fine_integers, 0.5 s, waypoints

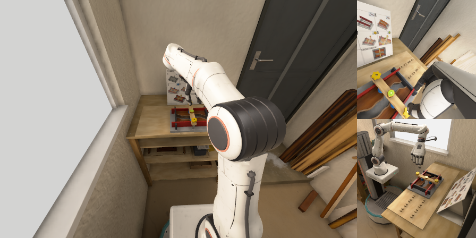R 627 26 213, 0 1 -100, 27 -96 -1, 24, tips 21 35 176, 22 98 178, 9 62 105, -15 57 94, -31 56 84. Camera 26 153 601, 76 -3 -65, -4 -100 0
62732,2589,21277,-31061,-4191,3,2368,2147,3497,17619,2191,9813,17791,901,6177,10546,-1451,5703,9361,-3056,5550,8427

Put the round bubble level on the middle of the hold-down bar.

done
